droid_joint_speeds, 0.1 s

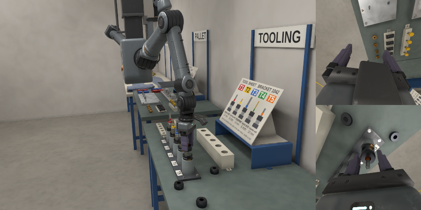R joints -20 129 -62 116 -2 11 -34, 155 -618 967, 0 0 -100, -64 -77 0, 51. L joints 45 143 -74 131 -56 16 154, 99 581 1108, 0 0 -100, 91 -41 0, 94. Torso joints 508. Base. Camera -149 -1667 1446, 16 96 -25, 98 -18 -5

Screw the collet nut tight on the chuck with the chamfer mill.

[-0.30, 0.10, 0.04, 0.01, 0.29, -0.02, -1.83, 0.46, 0.00, 0.00, 0.00, 0.00, 0.00, 0.00, 0.00, 0.00, 0.000, 0.000, 0.000, 0.00]
